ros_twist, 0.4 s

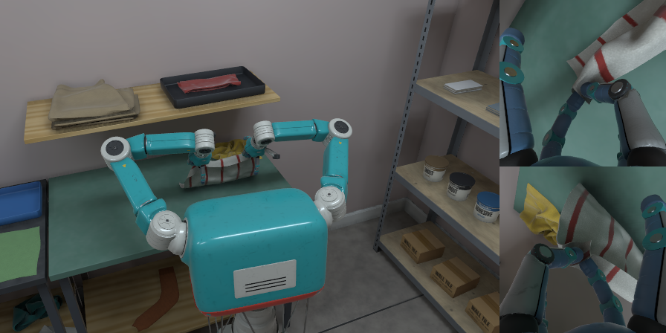R 466 -98 961, 60 8 -79, -12 99 0, 0, tips 0 -9 120, 75 0 122, 0 4 119, -76 0 122. L 449 118 966, 61 7 -79, 13 -99 1, 0, tips 0 6 120, 76 0 122, 0 -6 119, -76 0 122. Base. Camera -930 257 1858, 81 -20 -55, -24 -97 0

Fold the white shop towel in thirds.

right_twist: {linear: {x: 0.039, y: 0.008, z: 0.135}, angular: {x: 0.06, y: -0.54, z: 0.03}}
right_gripper: {position: 0.000}
right_thumb: {thumb_x: 0.000, thumb_y: 0.000, thumb_z: 0.000}
right_index: {index_x: 0.000, index_y: 0.000, index_z: 0.000}
right_middle: {middle_x: 0.000, middle_y: 0.000, middle_z: 0.000}
right_ring: {ring_x: 0.000, ring_y: 0.000, ring_z: 0.000}
left_twist: {linear: {x: 0.012, y: 0.015, z: 0.131}, angular: {x: 0.09, y: -0.53, z: 0.01}}
left_gripper: {position: 0.000}
left_thumb: {thumb_x: 0.000, thumb_y: 0.000, thumb_z: 0.000}
left_index: {index_x: 0.000, index_y: 0.000, index_z: 0.000}
left_middle: {middle_x: 0.000, middle_y: 0.000, middle_z: 0.000}
left_ring: {ring_x: 0.000, ring_y: 0.000, ring_z: 0.000}
cmd_vel: {linear: {x: 0.000, y: 0.000}, angular: {z: 0.000}}
